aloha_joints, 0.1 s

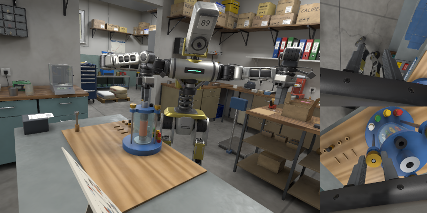R joints 91 74 -78 132 -81 99 124, 315 -269 1084, 0 0 -100, 91 42 0, 29. L joints 100 69 -80 104 -81 109 -108, 402 350 1151, 0 0 -100, 59 -81 0, 37. Torso joints 485. Base. Camera 1218 -205 1301, -96 2 -26, 0 100 9
[1.753, 1.211, -1.388, 1.807, -1.418, 1.901, -1.879, 0.34, 1.589, 1.285, -1.369, 2.305, -1.420, 1.731, 2.170, 0.27, 0.485, 0.000, 0.000, 0.000]

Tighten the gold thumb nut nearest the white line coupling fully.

[1.753, 1.211, -1.388, 1.808, -1.418, 1.901, -1.879, 0.34, 1.589, 1.286, -1.368, 2.305, -1.420, 1.731, 2.234, 0.17, 0.485, 0.000, 0.000, 0.000]
